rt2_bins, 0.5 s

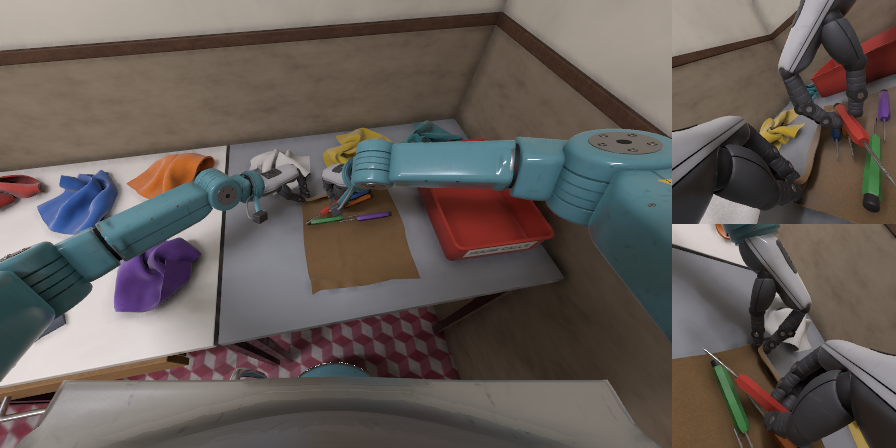R 532 -7 53, 2 -8 -100, 82 57 -3, 10, tips 15 35 124, 21 59 125, 4 60 125. L 569 85 29, 13 -39 -91, -77 54 -34, 0, tips 15 -39 125, 21 -52 126, 5 -49 126. Base. Head 0 57. Camera 143 0 554, 54 0 -84, 0 -100 0

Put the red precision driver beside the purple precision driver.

0 111 113 137 132 145 191 255 128 128 128 128 128 128 128 128 128 128 128 128 128 128 128 255 128 128 128 128 128 128 128 128 128 128 128 128 128 128
